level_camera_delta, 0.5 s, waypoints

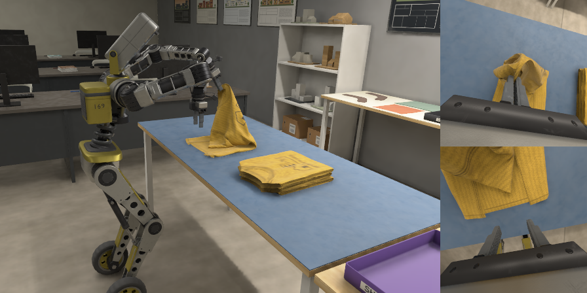R -99 497 1808, 0 100 -1, 47 -1 -88, 55. L 8 346 2007, 45 86 24, 47 0 -88, 4. Base. Camera 646, 1 32 95, 100 -3 0

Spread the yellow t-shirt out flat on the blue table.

R492503514500500500500 L514491507500500499498 B500500500
